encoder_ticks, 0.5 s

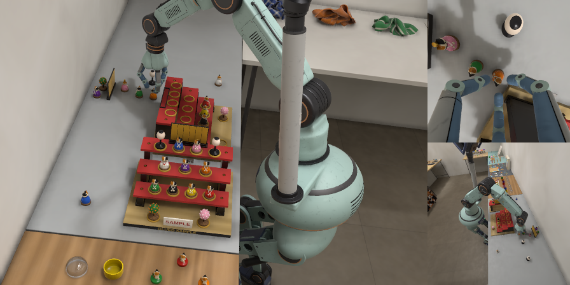R joints 4 35 86 1 48 152, 537 -38 794, 0 0 -100, -92 -39 0, 35, tips 0 -26 146, 22 13 146, -22 13 146. Torso joints 171. Base. Camera -382 1190 1808, 36 -69 -63, -83 -54 11
2091,2448,3027,2058,2596,3783,35,0,-26,146,22,13,146,-22,13,146,171,0,0,2048

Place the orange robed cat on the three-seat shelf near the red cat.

2091,2470,3028,2058,2572,3783,35,0,-26,146,22,13,146,-22,13,146,171,0,0,2048
